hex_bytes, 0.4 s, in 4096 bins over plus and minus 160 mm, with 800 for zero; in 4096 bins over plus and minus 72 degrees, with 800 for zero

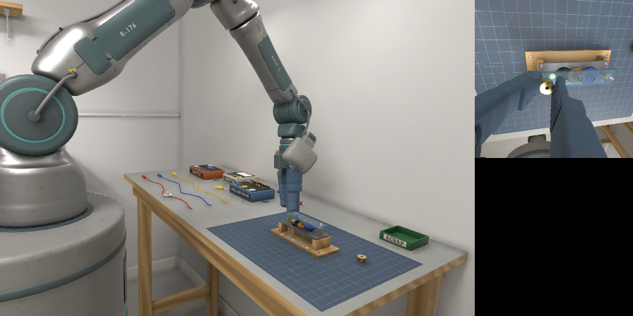R 152 265 809, 4 99 -17, 29 -17 -94, 18. Base. Camera 344, 1 17 98, 100 -4 0

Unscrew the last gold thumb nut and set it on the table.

8078008037FD821734FF5800800800
